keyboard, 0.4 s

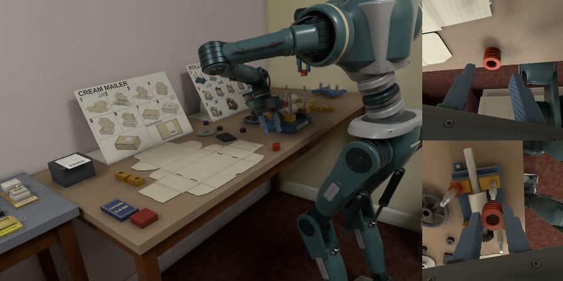R 366 230 1394, 0 100 0, 79 0 -61, 26. L 185 402 1152, 17 90 -40, 93 0 37, 43. Base. Camera 471, -4 34 94, 99 10 0

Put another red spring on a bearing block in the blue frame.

R> d1 f20 x26
